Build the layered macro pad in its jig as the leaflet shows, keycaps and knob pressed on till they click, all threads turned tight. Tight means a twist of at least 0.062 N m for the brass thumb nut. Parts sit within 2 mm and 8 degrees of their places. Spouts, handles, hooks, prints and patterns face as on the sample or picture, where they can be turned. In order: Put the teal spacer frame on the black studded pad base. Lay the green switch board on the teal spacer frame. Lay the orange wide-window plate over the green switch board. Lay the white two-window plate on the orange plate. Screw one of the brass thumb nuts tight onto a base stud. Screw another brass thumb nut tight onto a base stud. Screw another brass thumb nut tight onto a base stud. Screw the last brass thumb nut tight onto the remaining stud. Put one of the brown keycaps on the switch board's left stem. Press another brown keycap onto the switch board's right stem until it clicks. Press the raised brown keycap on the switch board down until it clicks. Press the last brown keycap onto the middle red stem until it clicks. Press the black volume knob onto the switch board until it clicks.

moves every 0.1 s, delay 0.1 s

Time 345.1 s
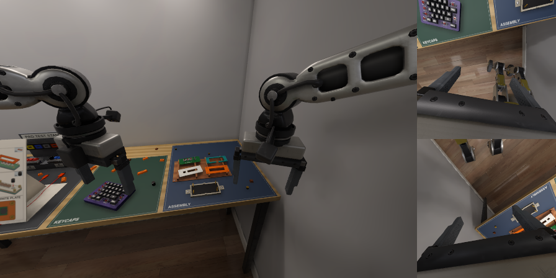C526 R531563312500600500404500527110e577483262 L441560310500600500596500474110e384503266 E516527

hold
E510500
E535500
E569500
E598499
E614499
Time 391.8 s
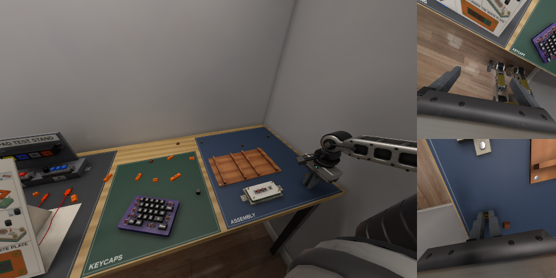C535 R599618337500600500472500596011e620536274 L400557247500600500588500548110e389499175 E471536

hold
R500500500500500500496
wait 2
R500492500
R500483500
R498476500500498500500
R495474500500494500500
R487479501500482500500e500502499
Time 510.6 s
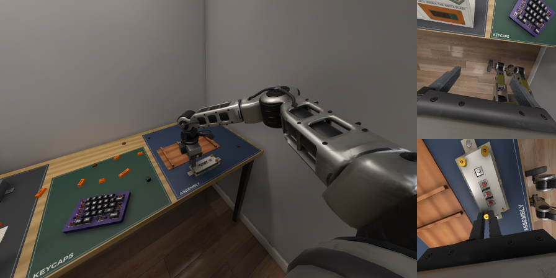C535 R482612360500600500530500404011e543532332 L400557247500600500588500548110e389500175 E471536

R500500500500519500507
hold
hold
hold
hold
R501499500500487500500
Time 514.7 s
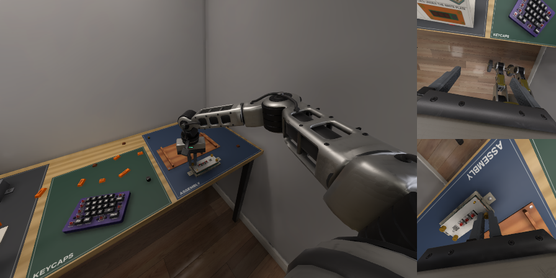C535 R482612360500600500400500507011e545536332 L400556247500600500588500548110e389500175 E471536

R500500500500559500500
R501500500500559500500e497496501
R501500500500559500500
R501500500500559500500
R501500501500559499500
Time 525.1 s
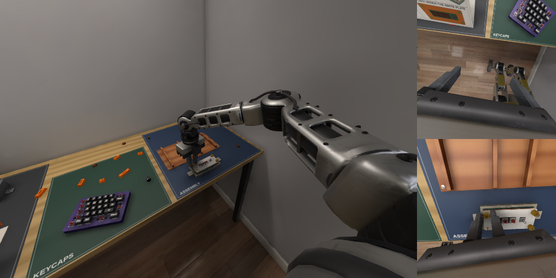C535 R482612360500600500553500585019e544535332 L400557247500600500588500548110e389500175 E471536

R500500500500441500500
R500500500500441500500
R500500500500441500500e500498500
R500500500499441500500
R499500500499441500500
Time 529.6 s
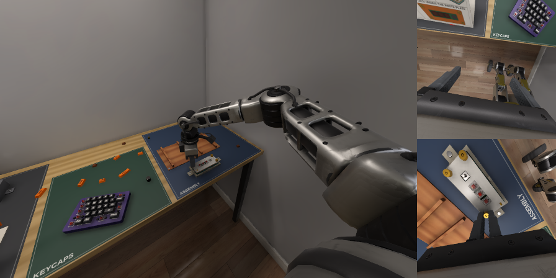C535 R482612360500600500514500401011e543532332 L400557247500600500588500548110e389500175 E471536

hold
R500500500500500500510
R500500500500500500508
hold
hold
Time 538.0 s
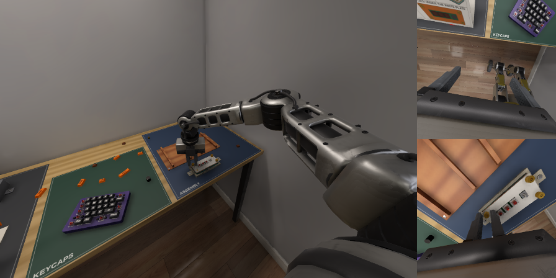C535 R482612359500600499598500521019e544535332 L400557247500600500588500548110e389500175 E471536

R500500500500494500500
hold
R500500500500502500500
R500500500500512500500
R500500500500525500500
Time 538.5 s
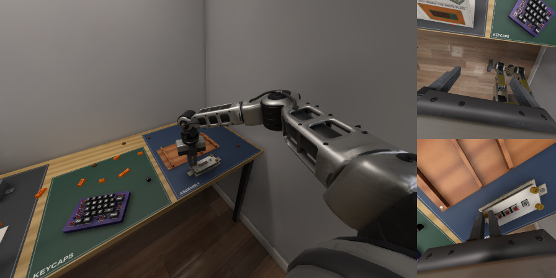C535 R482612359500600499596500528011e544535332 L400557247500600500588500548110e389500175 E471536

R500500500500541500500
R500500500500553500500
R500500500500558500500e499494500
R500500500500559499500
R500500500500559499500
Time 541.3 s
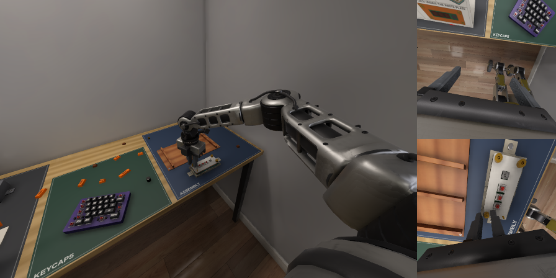C535 R482612360500600500594500467019e544535332 L400557247500600500588500548110e389500175 E471536

R500500500500442500500e500498500
R500500500500442500500
R499500499500442500500
R500500500500444500500
R500500500499454500500
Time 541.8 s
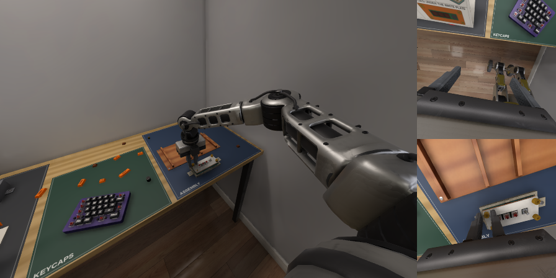C535 R482612359500600500573500568019e544535332 L400557247500600500588500548110e389500175 E471536

R500500500500467500487
R500500500500482500500
R500500500
hold
R500500500500502500500
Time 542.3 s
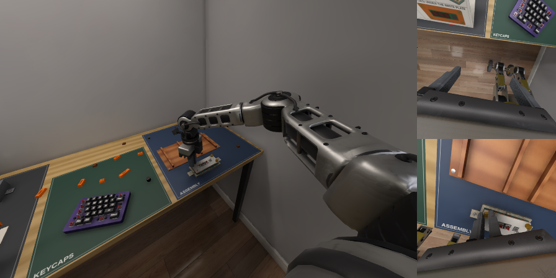C535 R482612360500600500540500592011e544536332 L400557247500600500588500548110e389500175 E471536

R500500500500512500500
R500500500500525500500
R500500500500540500500
R500500500500552500500
R500500500500557500500e500497500
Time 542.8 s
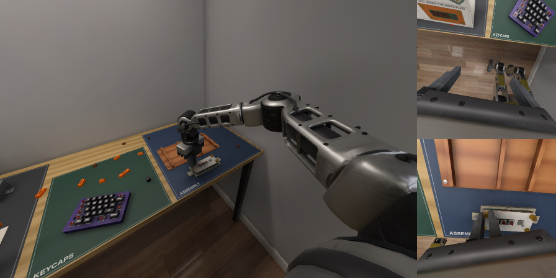C535 R482612360500600500576500565011e544535332 L400557247500600500588500548110e389500175 E471536

R500500500500558500500
R500500500500559500500
R500500500500559500500
R500500500500559500500
R500500500500559499500e497495500
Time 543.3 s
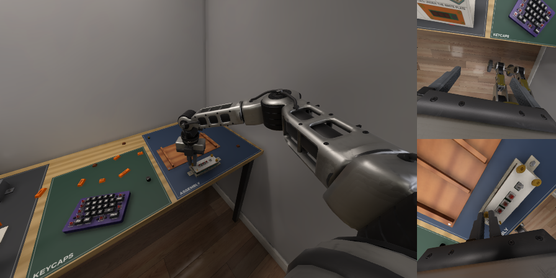C535 R482612360500600500593500464011e544534332 L400556247500600500588500548110e389500175 E471536

R500500500500558500500
R501500500500556500500
R501500500500547500500
R500500500500534500500
R500500500500519500500
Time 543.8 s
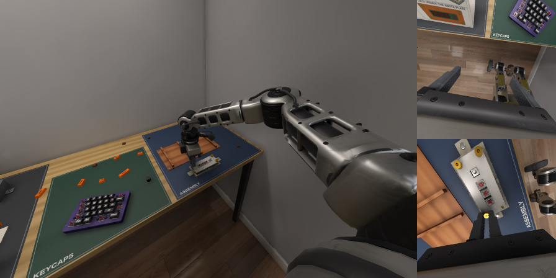C535 R482612360500600500524500403011e544533332 L400557247500600500588500548110e389500175 E471536

hold
hold
R500500500500500500510
R500500500500500500508
hold
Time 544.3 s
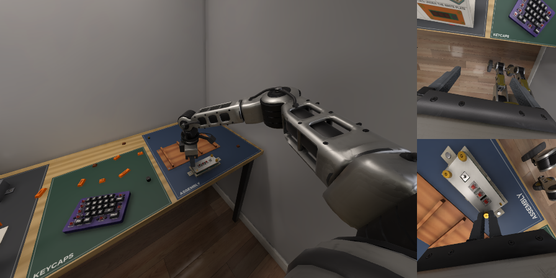C535 R482612360500600500513500401021e544533332 L400557247500600500588500548110e389500175 E471536

hold
hold
hold
R500500500500488500500
R500500500500474500500
R501500500500459500500
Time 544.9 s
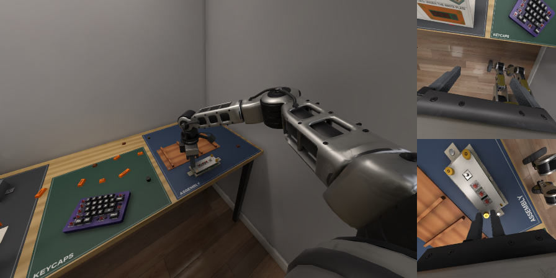C535 R482612360500600500531500405019e544533332 L400557247500600500588500548110e389500175 E471536

R501500500500448500500
R500500500500443500500
R499500500500441500500e499500500
R500501500500441500500
R500500500500443500500
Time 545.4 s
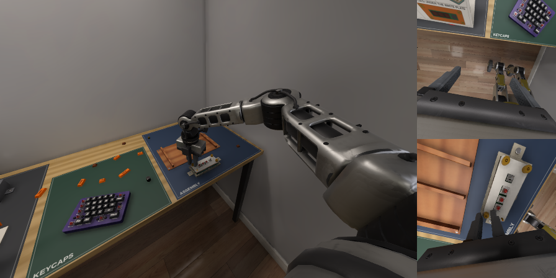C535 R482612360500600500598500479019e544534332 L400557247500600500588500548110e389500175 E471536

R500500500500454500500
R500500500500467500488
R500500500500482500500
hold
R500500500500499500500
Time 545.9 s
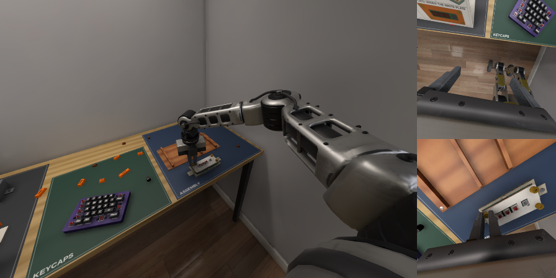C535 R482612360500600500595500531011e544535332 L400556247500600500588500548110e389500175 E471536

R500500500500502500500
R500500500500512500500
R500500500500525500500
R500500500500541500500
R500500500500553500500e499495500
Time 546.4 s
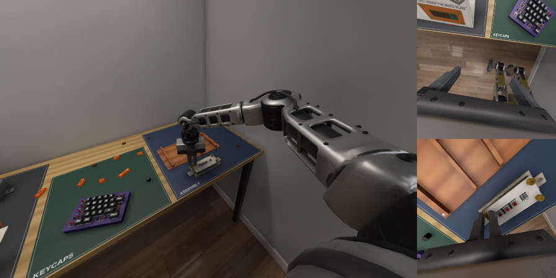C535 R482612360500600500600500496011e544535332 L400556247500600500588500548110e389500175 E471536

R500500500500558500500
R500500500500559499500
R500500500500559499500
R500500500500557500500
R500500500500547500500
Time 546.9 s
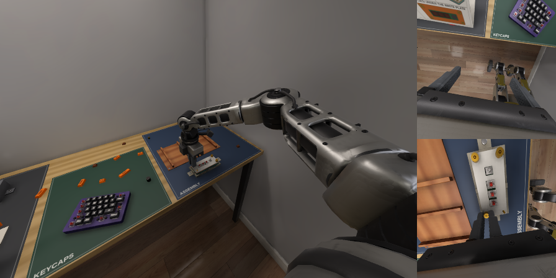C535 R482612360500600500544500410011e544533332 L400557247500600500588500548110e389500175 E471536

R501500500500534500500
R500500500500519500500
hold
hold
R500500499500500500510
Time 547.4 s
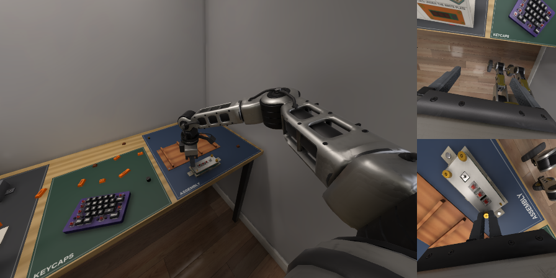C535 R482612360500600500513500401011e544533332 L400557247500600500588500548110e389500175 E471536

R500500499500500500507
hold
hold
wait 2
R500500501500488500500
R500500501500474500500
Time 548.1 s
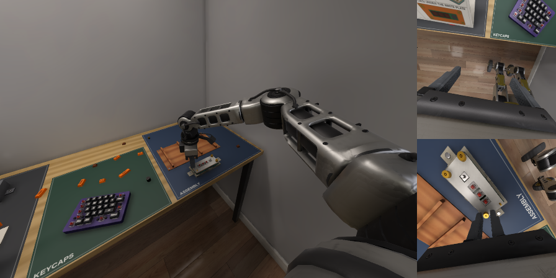C535 R482612360500600500520500402018e544533332 L400557247500600500588500548110e389500175 E471536

R500500500500459500500
R500500500500448500500
R500500500500443500500e500498500
R501500500500443500500
R500500500500442500500
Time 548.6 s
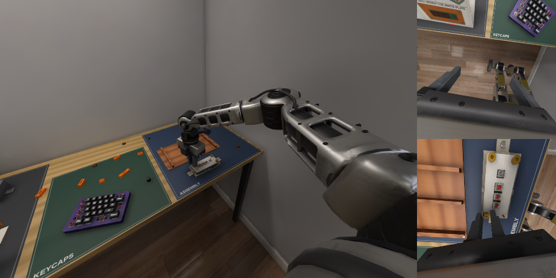C535 R482612360500600500590500457018e544533332 L400557247500600500588500548110e389500175 E471536

R500500500500442500500
R500500500500442500500
R500500500500442500500
R500500500500442500500
R500500500500444500500
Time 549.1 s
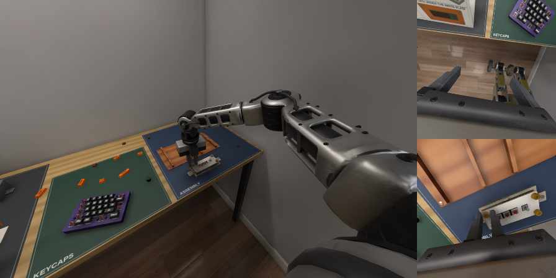C535 R482612360500600500580500560018e545535332 L400557247500600500588500548110e389500175 E471536

R500500500500454500500
R500500500500467500488
R500500500500482500500
hold
hold
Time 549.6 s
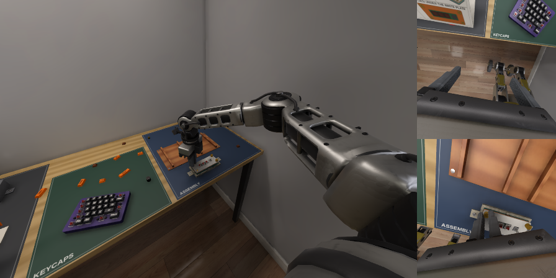C535 R482612360500600500539500592011e545536332 L400557247500600500588500548110e389500175 E471536

R500500501500502500500
R500501500500512500500
R500501500500525500500
R500501500500540500500e499496500
R500501500500552500500
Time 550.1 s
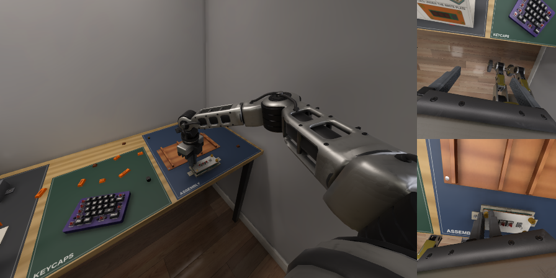C535 R482612360500600500569500573011e544535332 L400557247500600500588500548110e389500175 E471536

R500501500500558500500
R500501500500559500500
R500500500500558500500
R500500500500558500500
R500500501500559500500
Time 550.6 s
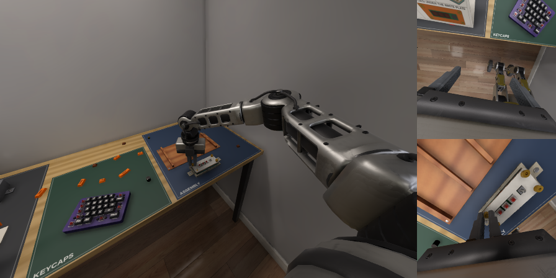C535 R482612360500600500597500475011e544534332 L400557247500600500588500548110e389500175 E471536

R500500501500559500500e498495500
R500500500500558500500
R500500500500557500500
R500500500499547500500
R500500500499534500500
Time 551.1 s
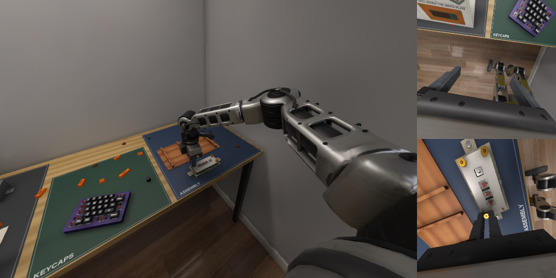C535 R482612360500600500530500404011e544533332 L400557247500600500588500548110e389500175 E471536

R500500500500519500500
hold
hold
hold
R500500500500500500510
R500500500500500500508
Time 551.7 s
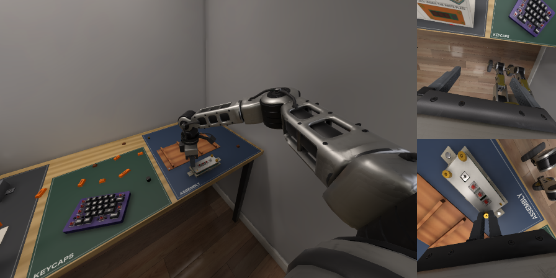C535 R482612360500600500513500401011e544533332 L400557247500600500588500548110e389500175 E471536

hold
hold
hold
hold
R500492500
R501484500500498500500
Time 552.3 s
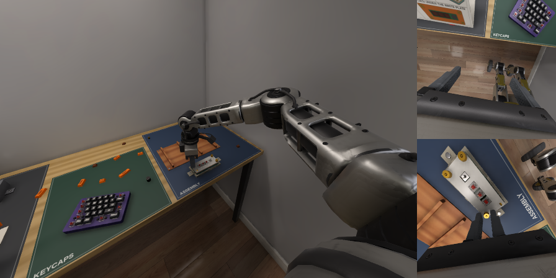C535 R482611360500600500513500401019e544533332 L400557247500600500588500548110e389500175 E471536

R507480501500487500500
R513482502500473500505
R518485503500461500500
R522490503500452500500
R525491503500449500500
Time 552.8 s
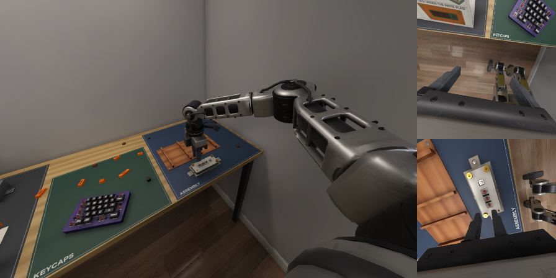C535 R489602361500600500564500423024e553529331 L400557247500600500588500548110e389500175 E471536

R525491503500448500500e522493497
R524491502500449500500
R522492502500453499500
R517494502500464499500
R510497501500476500500
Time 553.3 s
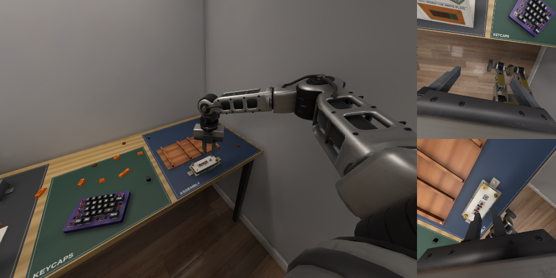C535 R501597362500600500600500498024e563526330 L400556247500600500588500548110e389500175 E471536

R505499501500488500500
hold
hold
hold
B503500504
B511500514
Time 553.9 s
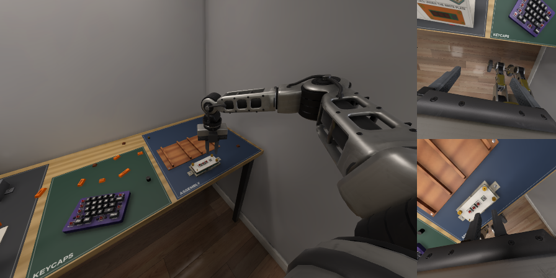C535 R503597363500600500600500509024e564526329 L400556247500600500588500548110e389500176 E471536

B521501529
R498501501 B531501544
L499501500 B540502556
R498500500 B547502564
L499500500 B550503569
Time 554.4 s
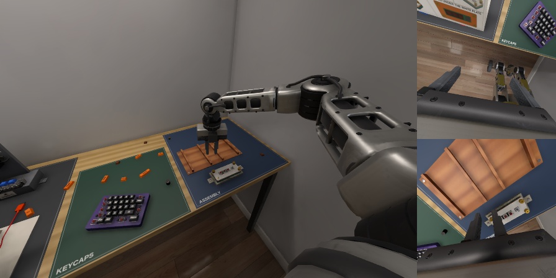C535 R502597362500600500600500508024e564526329 L400556246500600500588500548110e389500175 E471536

B551504572
L499500499 B550504570
B546503565
B540502556
B532501545
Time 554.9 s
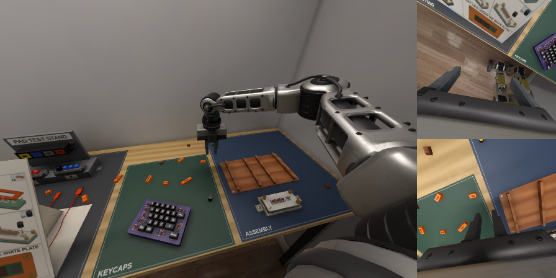C535 R502597362501600500600499508024e564526329 L400556246500600500588500548110e389501175 E471536

B522501531
L501500500 B511501516
R502499499
L502499500
hold
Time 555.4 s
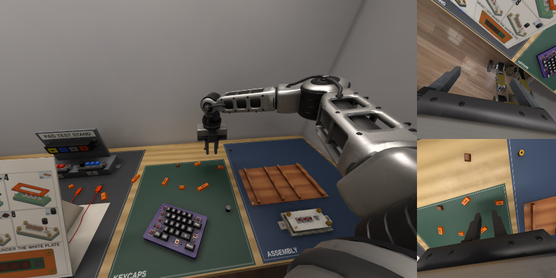C535 R503597362501600500600499508024e564526329 L400556247500600500588500548110e389500175 E471536

hold
hold
hold
R501500500500499500500
R502501502500493500500
R505502505500485500500
